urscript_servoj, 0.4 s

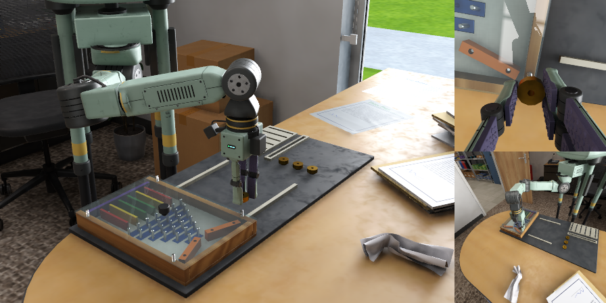R joints 19 98 -78 84 -83 102 -161, 743 229 109, 0 0 -100, -74 67 0, 25. Torso joints 531. Base. Camera 1732 -3 668, -89 18 -42, 21 98 -1
servoj([0.3261, 1.7175, -1.3690, 1.4702, -1.4461, 1.7821, -2.8021])
rq_move(201)
set_torso([0.531])
set_base([0.000, 0.000, 0.0000])

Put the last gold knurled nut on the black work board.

servoj([0.3079, 1.7290, -1.3683, 1.4730, -1.4340, 1.7851, -2.6992])
rq_move(215)
set_base([0.000, 0.000, -0.0004])
